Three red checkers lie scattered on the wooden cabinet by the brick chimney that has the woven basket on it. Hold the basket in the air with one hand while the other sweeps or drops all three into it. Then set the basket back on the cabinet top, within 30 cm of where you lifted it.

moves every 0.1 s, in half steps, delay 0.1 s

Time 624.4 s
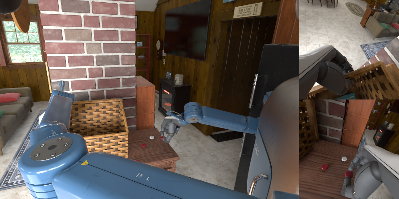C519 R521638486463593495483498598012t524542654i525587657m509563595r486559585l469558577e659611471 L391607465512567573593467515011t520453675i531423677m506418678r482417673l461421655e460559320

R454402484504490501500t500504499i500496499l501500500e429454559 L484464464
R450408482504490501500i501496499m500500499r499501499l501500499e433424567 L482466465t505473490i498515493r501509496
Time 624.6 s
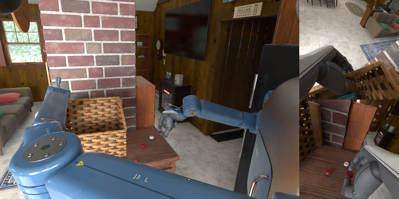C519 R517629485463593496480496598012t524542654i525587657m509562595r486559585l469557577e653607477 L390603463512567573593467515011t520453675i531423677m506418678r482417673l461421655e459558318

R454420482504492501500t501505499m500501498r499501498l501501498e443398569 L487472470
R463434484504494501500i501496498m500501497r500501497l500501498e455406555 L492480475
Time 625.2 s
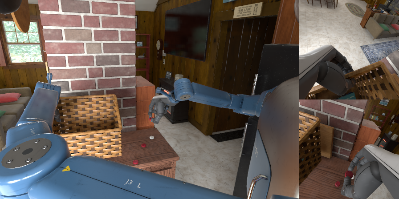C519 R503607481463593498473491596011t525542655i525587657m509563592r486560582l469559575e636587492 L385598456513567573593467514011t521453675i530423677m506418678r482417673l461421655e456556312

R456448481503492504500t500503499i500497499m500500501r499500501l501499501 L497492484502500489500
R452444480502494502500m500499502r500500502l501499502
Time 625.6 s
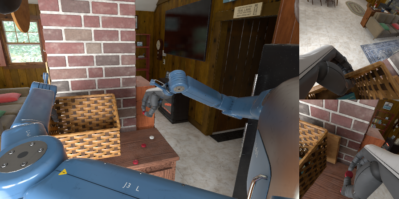C519 R494596478462593498468489594011t525542655i525587657m509563593r486559583l469558576e620592493 L384597454514566574593465514011t521453675i530423677m506418678r482417673l461421655e455556310

R428436474507490503500
R418434472507490503500 L503492493503498491500
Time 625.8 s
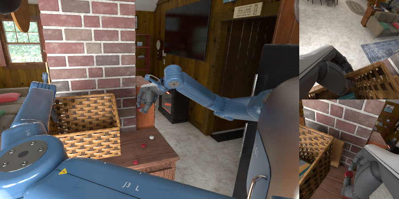C519 R487590476462592499466487593011t525542655i525587657m509562595r486559585l470557577e609594492 L384598454514567573592464514011t521453675i530423677m506418678r482417673l461421655e455556311

R411438469507490503500
R407446468507490503500 L503492491
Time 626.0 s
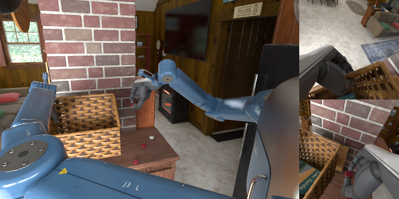C519 R478583474462592499462485591011t525542655i525587657m509562595r486559585l470557577e596594491 L384597454514566574592464515011t521453675i530423677m506418678r482417673l461421655e455556311

R403456467505490505500m500500501e394488476 Lt505473491l500502499
R399468467505492505500
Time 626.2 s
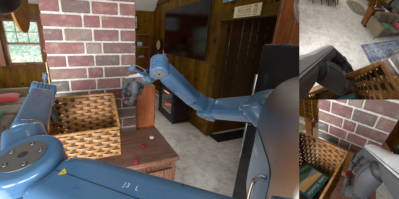C519 R468578471462592500459483589011t525542655i525587657m509562595r486559585l470557577e583593489 L384598454514566574592464515011t521453675i530423677m506418678r482417673l461421655e455556311

R397488470507492505500t500504499i501496499m500500499r500501499l500500499
R399508471507492505500t500505498m500501498r499501498l500501498
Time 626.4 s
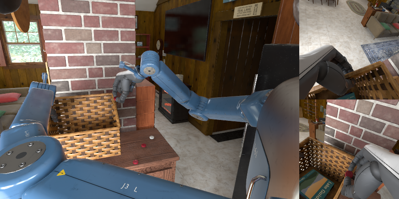C519 R457574468461592500456481588011t525542655i525587657m509562596r486559585l470557577e573591487 L383598454514566574592464515011t521453675i530423677m506418678r482417673l461421655e455556311

R408532474505494505500i501496498m500501497r499501497
R423544479503496506500l500501498
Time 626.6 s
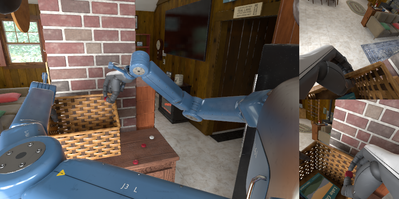C519 R445575465461592501453479586011t525542655i525587657m509562595r486559584l469557576e564591483 L384597454514566574592464515011t521453675i530423677m506418678r482417673l461421655e455556311

R447546485503496506500m500500498r500501498e480522479
R470536491e494516489
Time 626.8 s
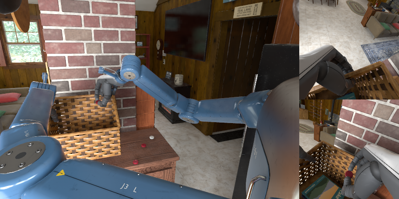C519 R436579463461592501452478585011t525542655i525587657m509563593r485560583l469558575e559593480 L384598454514566574592464515011t521453675i530423677m506418678r482417673l461421655e455556311

R491518497 Lt506473491i499514494m500512494r501509496
Rt500504499i500496499
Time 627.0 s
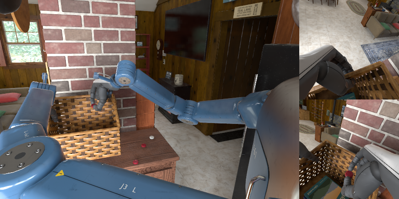C519 R432583462460592502451477584011t525542654i525587657m509563592r486560582l469558575e558594479 L383598454514566574592464515011t521453675i530423677m506418678r482417673l461421655e455556311

R506500497t500503499i500497499l501500500 L505492493
Rm500500502r500499501l501499501
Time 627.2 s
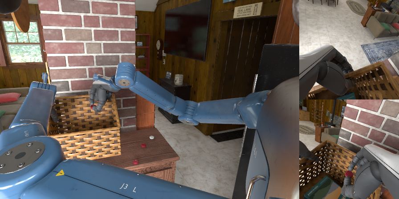C519 R432584462459591502451477584011t525542654i525587657m509563592r486560582l469558575e559595479 L384598454514566574592464515011t521453675i530423677m506418678r482417673l461421655e455556310

Rm500500503r500499502l501499502
Rr500499503l501499502
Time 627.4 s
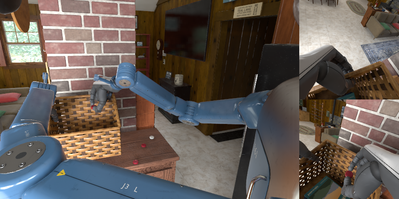C519 R432584462459591502451477584011t524542655i525587657m509563592r486560582l469558575e559595479 L384597454514566574592464515011t521453675i530423677m506418678r482417673l461421655e455556310

Rm500499502l501500502 L503492491
hold
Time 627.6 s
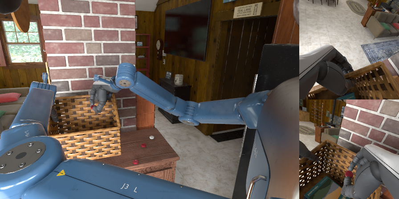C519 R432584462459591502451477584011t524542655i525587657m509563595r486559584l469557576e559595479 L384598454514566574592464515011t521453675i530423677m506418678r482417673l461421655e455556311

hold
hold
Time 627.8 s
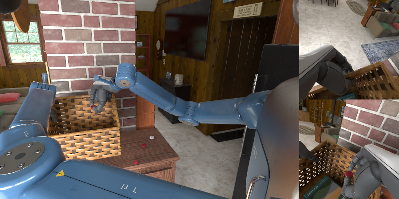C519 R432584462459591502451477584011t524542655i525587657m509562596r486559585l470557577e559595479 L384598454514566574592464515011t521453675i530423677m506418678r482417673l461421655e455556310

Lt506474492m500513494l499502500
Rm500500501r500500501
R501494496t500501500i500499500
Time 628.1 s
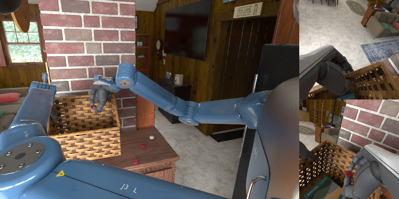C519 R432584462459591502451477584011t524542655i525587657m509562596r486559585l470557577e559595479 L384598454514566574592464515011t521453675i530423677m506418678r482417673l461421655e455556310

R503492495t500499500i500501500m500500499r500500499
R512484498m500500499r500500499 Lt507474492i499513495r501509496l500503499
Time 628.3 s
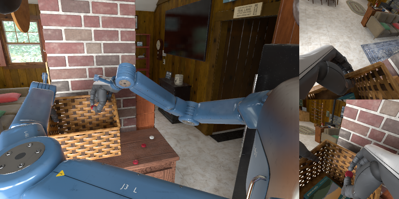C519 R432584462459591502451477584011t524542655i525587657m509562596r486559586l470557578e559595479 L384598454514566574592464515011t520453675i530424677m505418678r482417673l460421655e455556310

R526476499500502500500t500499500
R550466505498504498500t500499500i500501500 L505490493501500492500
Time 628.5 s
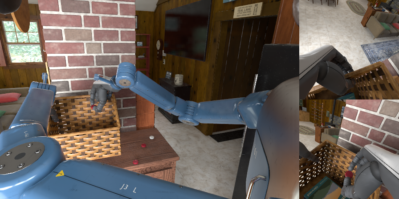C519 R432583462459591502451476584013t524541655i525588657m509562595r486559585l470557577e559595479 L384598454514566574592464515011t521453675i530424677m505418678r482417672l460421655e455556310

R571460512498506498500t500498500i500502500 L505490493
R589464521496510499500t499495500i499506500m500500502r500500501l500500501
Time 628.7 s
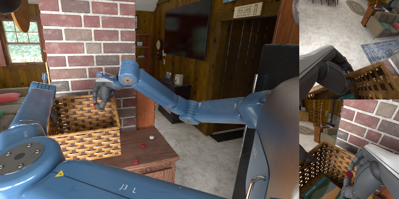C519 R435581463459591502452477585013t524541655i525588657m509562595r486559585l470557577e561594480 L384598454514566574592464515011t521453675i530423677m505418678r482418672l460421655e455556310

R600478527494512499500t499492500i499509499m500500506r500500503l500498503
R601500531493512497500t499493500i499509499m500500507r500500504l501498504e572500528
